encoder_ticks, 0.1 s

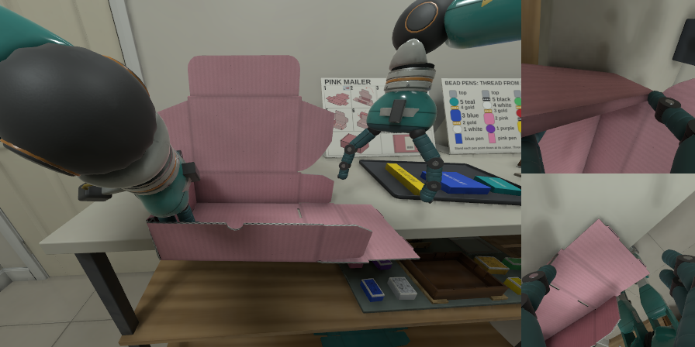R joints 82 58 -68 87 -85 88 -4, 496 -219 899, -14 7 -99, -65 -76 4, 113, tips 0 -66 146, 12 64 147, -12 65 147. L joints 93 49 -101 125 -150 86 127, 480 132 872, 70 12 -70, 67 23 71, 84, tips 0 52 145, 12 -49 146, -12 -50 147. Torso joints 469. Base. Head 0 25. Camera 198 -1 1052, 91 0 -42, 0 -100 0
2982,2709,1272,3036,1083,3054,2005,113,0,-66,146,12,64,147,-12,65,147,3101,2602,900,3475,338,3021,3496,84,0,52,145,12,-49,146,-12,-50,147,469,0,0,2048,2047,2331

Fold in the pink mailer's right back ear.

3003,2625,1259,2894,1064,3056,1948,113,0,-66,146,12,65,147,-12,64,147,3094,2601,893,3471,324,3014,3498,88,0,49,146,12,-62,146,-12,-50,147,468,0,0,2048,2047,2331
